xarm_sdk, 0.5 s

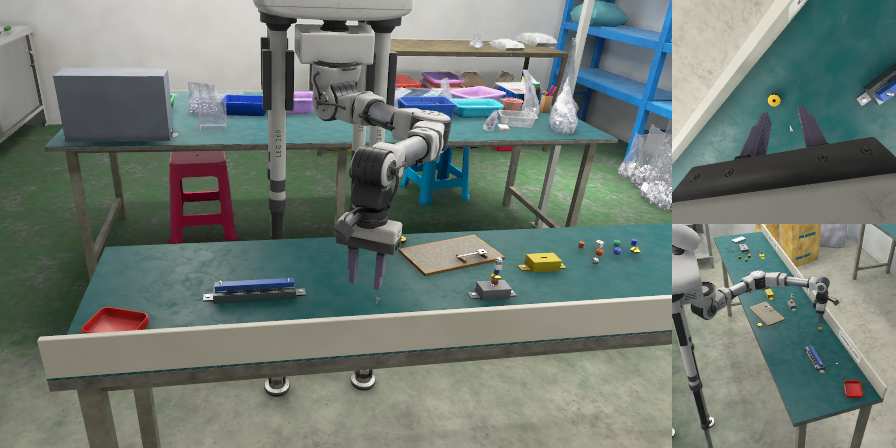R 870 -29 952, 4 -1 -100, -51 -86 -1, 39. Base. Camera 1729 -234 1502, -88 15 -44, 15 99 4
arm.set_servo_cartesian([870.0, -28.5, 952.2, -179.2, -2.1, -30.7])
arm.set_gripper_position(300)
base.move(0.0, 0.0, 0.0)

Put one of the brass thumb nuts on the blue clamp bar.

arm.set_servo_cartesian([880.9, -7.9, 951.9, -179.8, -0.8, -25.0])
